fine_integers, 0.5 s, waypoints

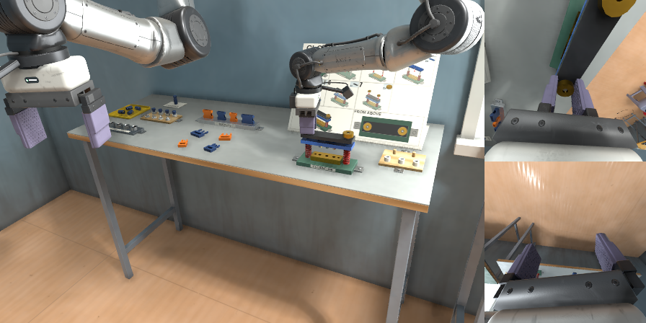R 547 -257 1118, 0 0 -100, 0 -100 0, 94. L 29 79 908, 0 0 -100, 99 -15 0, 27. Base. Camera 968 80 1304, -87 -18 -47, -16 98 -8
54680,-25679,111843,31408,4,1,9400,2904,7853,90799,23802,20468,9,2670,0,0,0

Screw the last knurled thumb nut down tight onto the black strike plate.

54662,-25681,111841,31412,5,-3,9400,2902,7852,90799,23986,20253,12,3865,17,3,1
